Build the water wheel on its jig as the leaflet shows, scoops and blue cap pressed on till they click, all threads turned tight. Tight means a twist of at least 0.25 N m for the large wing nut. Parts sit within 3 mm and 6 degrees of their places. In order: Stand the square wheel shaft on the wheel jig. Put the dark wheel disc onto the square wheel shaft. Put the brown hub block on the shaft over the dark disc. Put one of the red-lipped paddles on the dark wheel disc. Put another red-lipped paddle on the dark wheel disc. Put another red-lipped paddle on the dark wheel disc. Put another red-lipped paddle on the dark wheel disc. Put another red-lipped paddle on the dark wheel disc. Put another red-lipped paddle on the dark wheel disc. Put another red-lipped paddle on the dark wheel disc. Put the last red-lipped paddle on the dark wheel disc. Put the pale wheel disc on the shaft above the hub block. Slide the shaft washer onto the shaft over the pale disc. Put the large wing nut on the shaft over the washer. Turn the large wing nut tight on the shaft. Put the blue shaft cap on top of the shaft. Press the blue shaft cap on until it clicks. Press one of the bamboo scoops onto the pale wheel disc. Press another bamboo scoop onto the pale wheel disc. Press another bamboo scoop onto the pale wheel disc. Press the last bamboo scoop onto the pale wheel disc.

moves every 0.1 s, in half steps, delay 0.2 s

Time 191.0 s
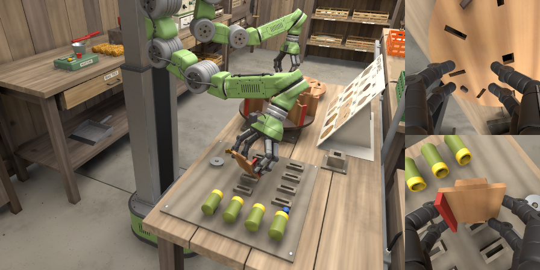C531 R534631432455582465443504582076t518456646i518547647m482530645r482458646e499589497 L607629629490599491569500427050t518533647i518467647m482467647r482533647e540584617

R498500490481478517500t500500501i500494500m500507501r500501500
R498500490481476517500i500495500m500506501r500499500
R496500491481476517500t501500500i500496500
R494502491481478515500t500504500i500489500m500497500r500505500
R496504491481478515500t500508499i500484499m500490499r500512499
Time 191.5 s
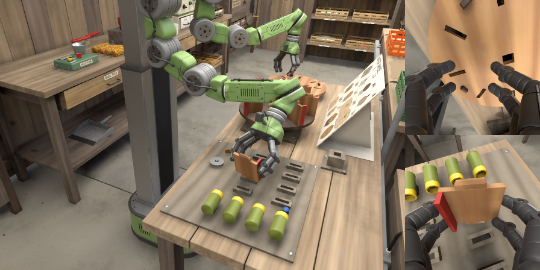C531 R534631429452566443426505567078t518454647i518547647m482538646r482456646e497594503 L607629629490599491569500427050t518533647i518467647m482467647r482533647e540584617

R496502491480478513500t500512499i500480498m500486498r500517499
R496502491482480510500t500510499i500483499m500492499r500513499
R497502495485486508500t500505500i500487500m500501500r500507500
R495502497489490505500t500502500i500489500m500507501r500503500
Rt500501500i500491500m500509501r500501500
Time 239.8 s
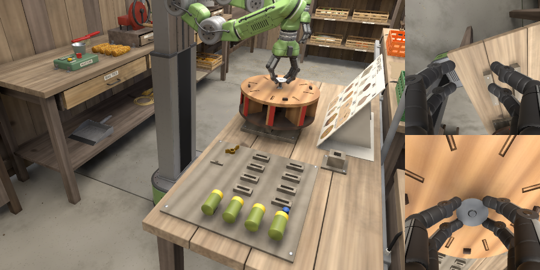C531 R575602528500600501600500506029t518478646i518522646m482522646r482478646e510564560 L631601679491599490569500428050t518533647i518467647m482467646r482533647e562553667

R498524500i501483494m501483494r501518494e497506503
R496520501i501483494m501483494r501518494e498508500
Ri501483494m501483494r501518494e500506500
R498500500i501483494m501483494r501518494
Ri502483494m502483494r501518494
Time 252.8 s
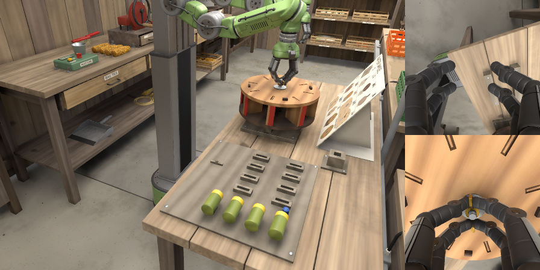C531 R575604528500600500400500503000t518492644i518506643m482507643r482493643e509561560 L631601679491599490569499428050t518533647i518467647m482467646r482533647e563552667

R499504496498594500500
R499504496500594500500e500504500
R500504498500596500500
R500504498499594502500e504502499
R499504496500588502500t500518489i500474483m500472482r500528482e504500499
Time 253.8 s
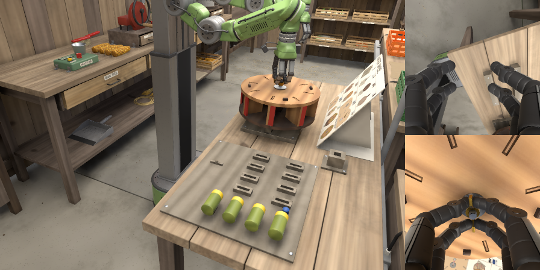C531 R575604528501600500493500600000t518491644i518507643m482509644r482493643e509564560 L630601679491599490569499428050t518533647i518467647m482467646r482533647e562552667

Rt500495501i500506500m500504500r500494501
R498500499t500494501i500509501m500507501r500492502
Rt500493501i500510502m500508502r500492502
Rt500495501i500506502m500506502r500494502
R496496501t500497501
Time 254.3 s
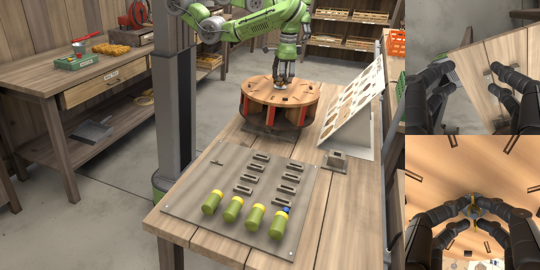C531 R576604527500600500494500600013t518485645i518514644m482515644r482487644e509564560 L631601678491599490569500428050t518533647i518467647m482467646r482533647e562552667

R496486501i500501501m500501501r500497501
R498476499r500498501
R499472496495500503500
R501474494489500507500
R504482491484500510500
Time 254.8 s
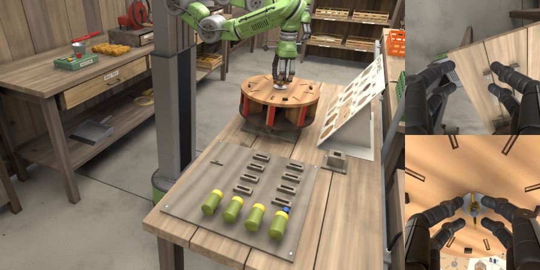C531 R576602527500600500494500600024t518480646i518520646m482520647r482480646e510563560 L631601678491599490569500428050t518533647i518467647m482467646r482533647e562552667

R505490486478500511500
R505494486478500511500
R503494487480500511500
R502496489485500508500
R501496494489500505500
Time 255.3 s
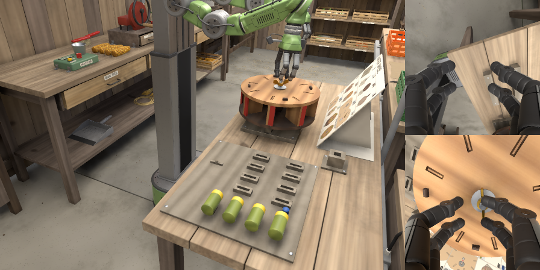C531 R577597524490598482493517598024t518480646i518520646m482520647r482480647e514558561 L631601679491599490569500428050t518533647i518467647m482467646r482533647e562552667

R499498496495500503500
R498498499
hold
hold
hold
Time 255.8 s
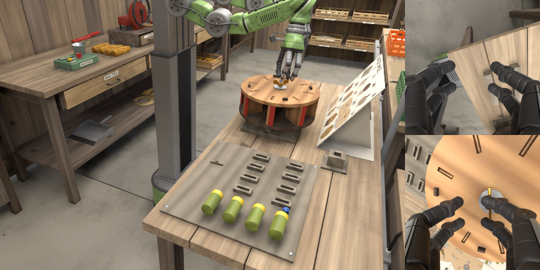C531 R577597522486596476492523597024t518480646i518520646m482520647r482480647e516558561 L631601679491599490569500428050t518533647i518467647m482467646r482533647e562552667

Rt500509502i500498502m500498502r500502502
Rt500526501i500495505m500497506r500503506
Rt500545493i500492508m500491507r500509507
Rt500547485i500491506m500490506r500510506
Ri500491503
Rt500527482i500487500m500494500
Rt500513491i500493500r500504499
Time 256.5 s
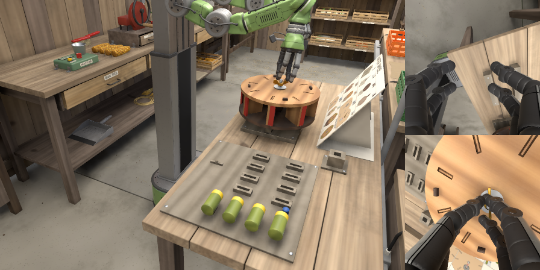C531 R577596522487596476492523597000t518516647i518524657m482514656r482486656e516557561 L631601678491599490569500428050t518533647i518467647m482467646r482533647e562552667

Rt498509493i500484496m500496497r500505497
Rt493501497i500480484m500495486r500506486
Rt487489499i500482465m500498468r500502468
Rt485482500i500486456m500502461r500496459
Rt491485501i500491466m500504470r500494467
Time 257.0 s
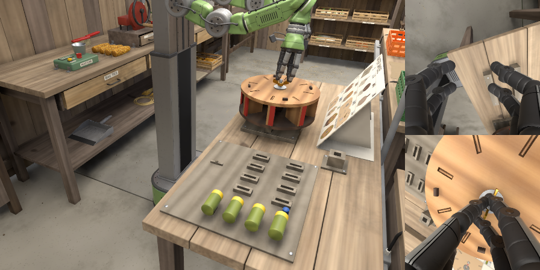C531 R577597522486596476492523597000t516517646i518525655m482507651r482494651e516558561 L631601678491599490569500428050t518533647i518467647m482467646r482533647e562552667

Rt495491500i500502485m500505483r500499483
Ri500504497r500496497
Rt499499499i500501496m500502496r500498498
R498500500t499500500i500500496
R498508499t500501500
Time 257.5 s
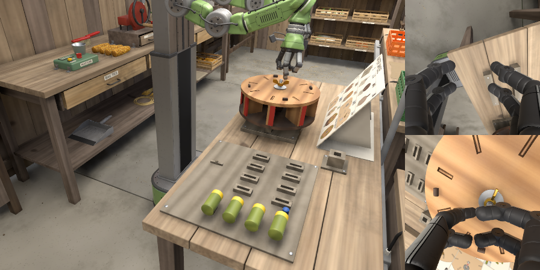C531 R577597522486596476492523597000t500498646i518513613m482511610r482490610e516558561 L631601679491599490569500428050t518533647i518467647m482467646r482533647e562552667

R496514499t500500501
R491518498i500499499
R487520499t500501500
R482518500t500501500
R476514504
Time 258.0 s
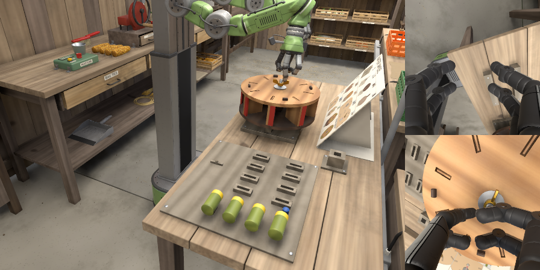C531 R577600522486596476492523597000t500499646i518512609m482511608r482489608e515560561 L631601679491599490569500428050t518533647i518467647m482467646r482533647e562552667

R471506509
R469502518
R474500531
R485500541
R502498545
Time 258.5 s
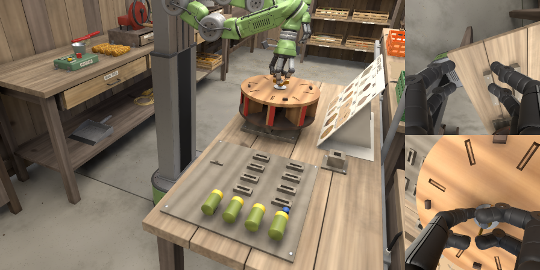C531 R571603524487596476492523597000t500500646i518511609m482511608r482489608e509562563 L631601678491599490569500428050t518533647i518467647m482467646r482533647e562552667

R518500543
R532500531t501503499
R541500517t500504499
R543500498t500504499
R541498482t499503499
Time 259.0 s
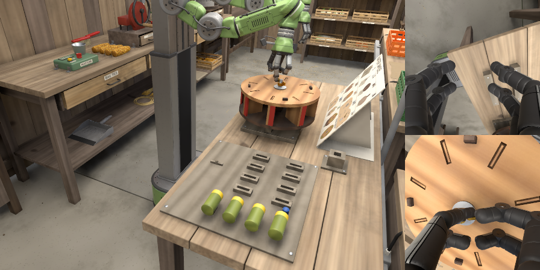C531 R573603534486596476492523597000t500497648i518511609m482511608r482489608e509562566 L630601678491599490569500428050t518533647i518467647m482467646r482533647e562552667

R529498464
R514500456t499499500
R495500452
R477500456t500497501
R462500468t500496502
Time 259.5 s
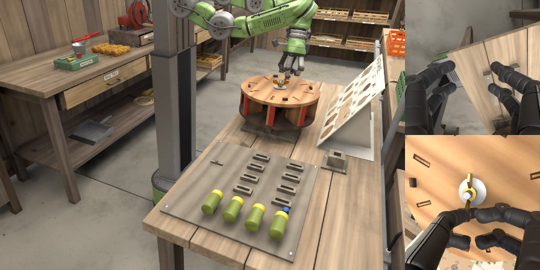C531 R582603529486596476492523597000t500504645i518511609m482511608r482489608e518561563 L631601679491599490569499428050t518533647i518467647m482467646r482533647e562552667

R452500480t500495502
R451500499t500495502
R455500517t500496501
R467500533t501498501
R480500544
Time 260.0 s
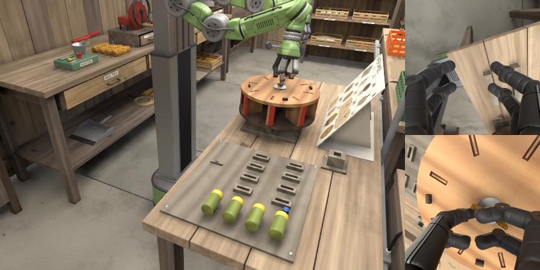C531 R574603523487596476492523597000t500500647i518511609m482511608r482489608e511563562 L631601679491599490569500428050t518533647i518467647m482467646r482533647e562552667

R498500546
R516500543t501504499
R533500533t500505498
R541500519t500507497
R543500500
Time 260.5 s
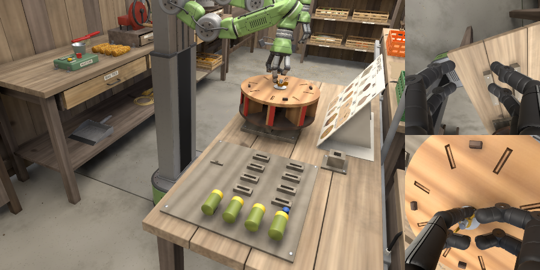C531 R572603534486596476492523597000t501495649i518511609m482511608r482489608e509563566 L630601678491599490569500428050t518533647i518467647m482467646r482533647e562552667

R541500484t499504498
R531498468
R516498455
R497500451t499498501
R479500454t499496501
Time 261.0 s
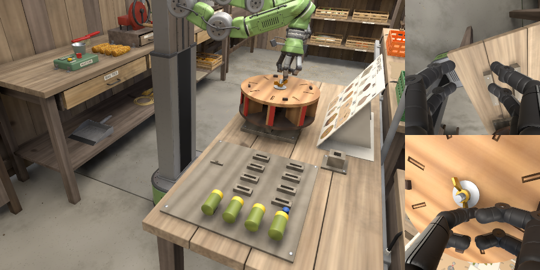C531 R582603532486596476492523597000t501504645i518511609m482511608r482489608e517562564 L631601679491599490569499428050t518533647i518467647m482467646r482533647e562552667

R463500466t499495502
R454500480t500497501
R451500499t500498501
R452500515t501498501
R464500531
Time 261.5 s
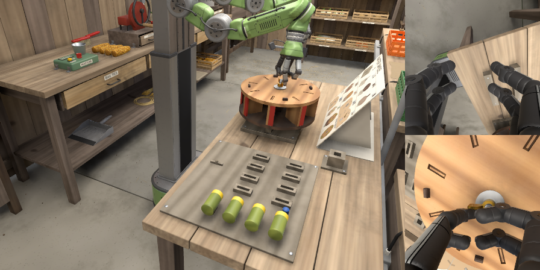C531 R577603522487596476492523597000t499502646i518511609m482511608r482489608e514563562 L631601679491599490569500428050t518533647i518467647m482467646r482533647e562552667

R479500542t501498501
R496500546t501500500
R513502544t501502499
R531500534t500504499
R542500521t500504498
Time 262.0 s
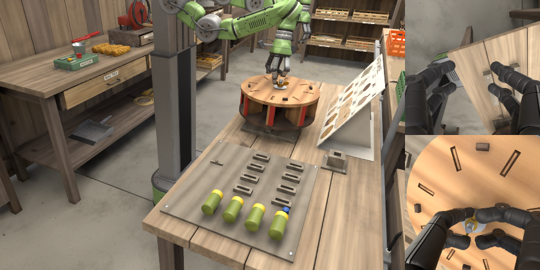C531 R570604532487596476492523597000t500495648i518511609m482511608r482489608e507564566 L630601678491599490569500428050t518533647i518467647m482467646r482533647e562552667

R544500502t500505498
R542498486t499504498
R531498468t499503499
R519500457
R499500453t499498501
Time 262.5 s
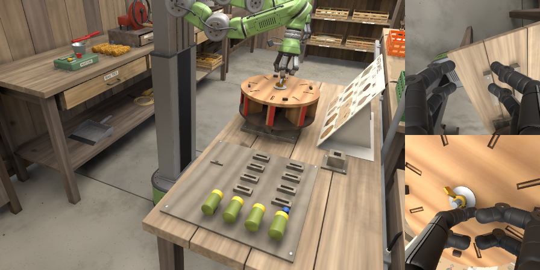C531 R581604533486596476492523597000t501502646i518511609m482511608r482489608e517562564 L631601679491599490569499428050t518533647i518467647m482467646r482533647e562552667

R481500455
R465500463t499495502
R454500478t500495502
R450500497t500495502
R452500513
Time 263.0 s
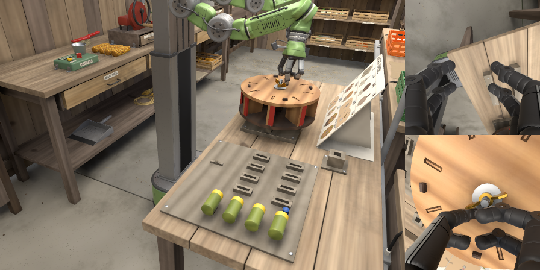C531 R579604523486596476492523597000t500504645i518511609m482511608r482489608e516563561 L631601679491599490569500428050t518533647i518467647m482467646r482533647e562552667

R464500529
R477500540t501500500
R495500546
R513500546t501503499
R529500534t501505498
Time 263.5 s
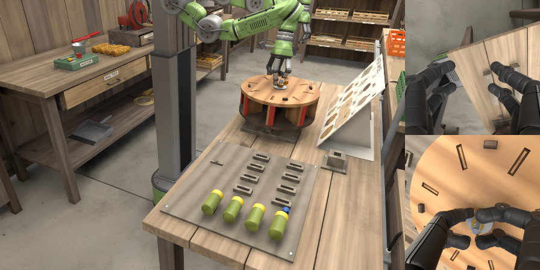C531 R569604528487596476492523597000t499496648i518511609m482511608r482489608e506564565 L630601678491599490569500428050t518533647i518467647m482467646r482533647e562552667

R540500521t500506498
R544500504t500506497
R542498488
R530498479t499502499
R513498478
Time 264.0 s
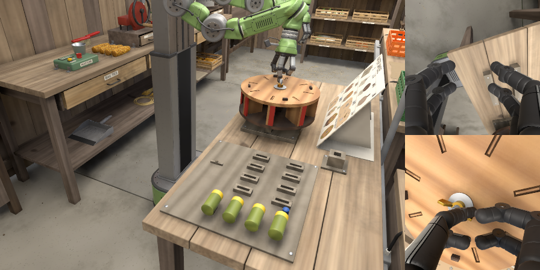C531 R577604535486596476492523597000t501501647i518511609m482511608r482489608e513563565 L630601678491599490569499428050t518533647i518467647m482467646r482533647e562552667

R501492487t499499501
R497482495t499497501
R494474499t499496501
R492472500t500497501
R487474497
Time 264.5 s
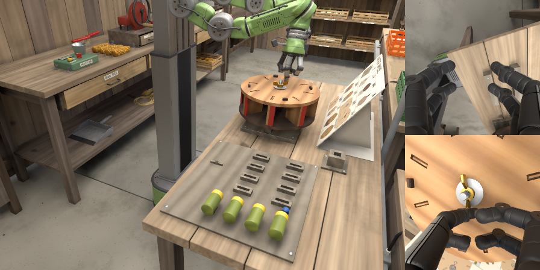C531 R582602531486596476492523597000t500503646i518511609m482511608r482489608e517562564 L631601679491599490569500428050t518533647i518467647m482467646r482533647e562552667

R484480493
R488488495
hold
Re493472504
hold
